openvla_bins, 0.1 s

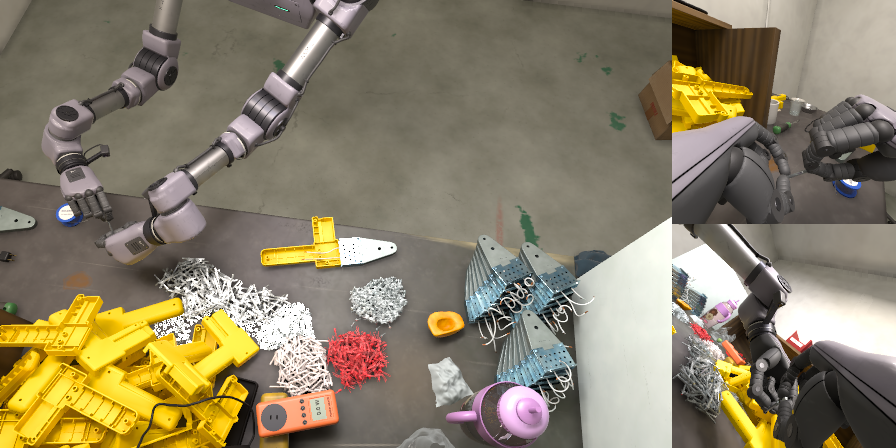R -519 -3 1084, 26 92 30, 51 13 -85, 0, tips 15 37 108, 21 53 110, 5 44 66, -12 41 59, -27 39 53. L -512 24 1099, -61 -12 78, 66 -62 43, 0, tips 15 -39 108, 21 -51 110, 5 -45 64, -12 -42 58, -28 -40 52. Base. Camera 1132, 3 -42 -91

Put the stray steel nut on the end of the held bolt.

128 128 128 128 128 128 0 128 128 128 128 128 128 128 128 128 128 128 128 128 128 128 128 128 128 128 128 128 0 128 128 128 128 128 128 128 128 128 128 128 128 128 128 128 128 128 128
